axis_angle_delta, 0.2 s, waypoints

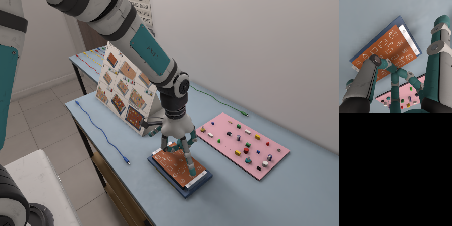R 507 77 865, 2 0 -100, 100 -3 2, 4, tips 0 -10 132, 109 -36 133, 6 8 134, -7 8 134, -109 -36 133. Base. Camera 195 -317 1403, 47 64 -61, 77 -63 -7

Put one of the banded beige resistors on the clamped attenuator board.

position: -1.1 0.6 -1.1; rotation: 0.23 0.90 0.37 0.2; gripper: 0.0; thumb: 0.0 0.1 0.0; index: 0.0 0.0 0.0; middle: -0.2 -0.2 -0.3; ring: 0.2 -0.1 -0.2; little: 0.0 0.0 0.0
base: 0.0 0.0 0.0
